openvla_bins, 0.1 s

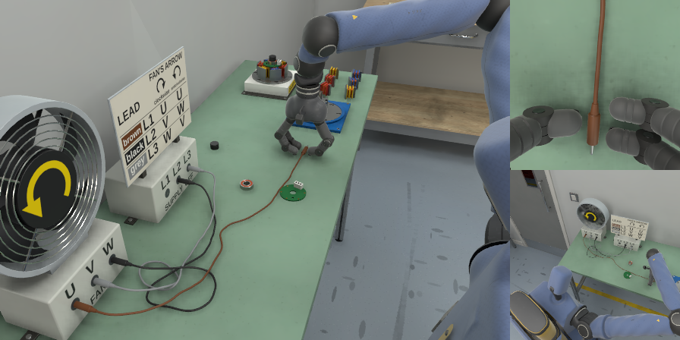R 136 -50 1234, 1 82 57, -92 -21 32, 22, tips 0 -23 159, 15 22 160, -15 21 160. Base. Camera 1517, -1 -82 -57

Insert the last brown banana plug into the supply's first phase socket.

128 129 128 128 128 128 37 128 128 128 128 128 128 128 128 128 128 128 128
